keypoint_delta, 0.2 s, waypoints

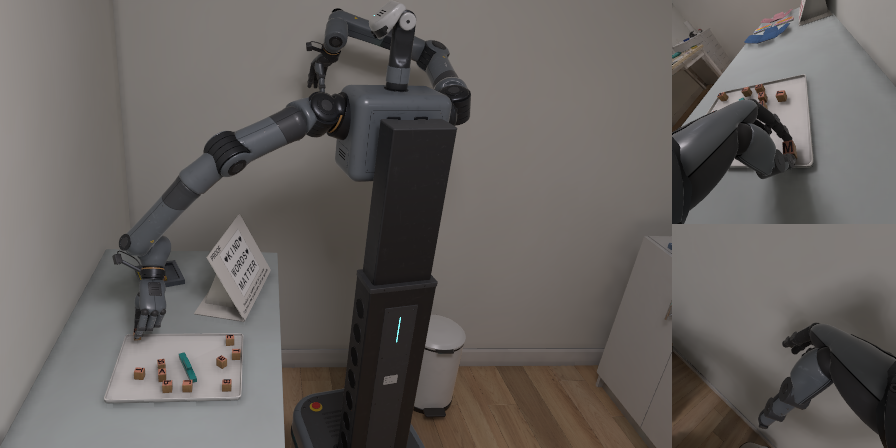R -30 408 1979, 0 100 0, -32 0 95, 96, tips 17 -13 122, 29 106 123, 6 107 125, -18 107 121. L -442 921 1225, -28 96 -10, -51 -6 86, 6, tips 16 -30 123, 25 -63 125, 6 -44 69, -13 -40 61. Base. Camera 959, 4 42 91, 100 -8 0

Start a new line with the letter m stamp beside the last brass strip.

R500500500 L501471502502501497495500508t502490497i499510497m500500497r500500497 B500500500
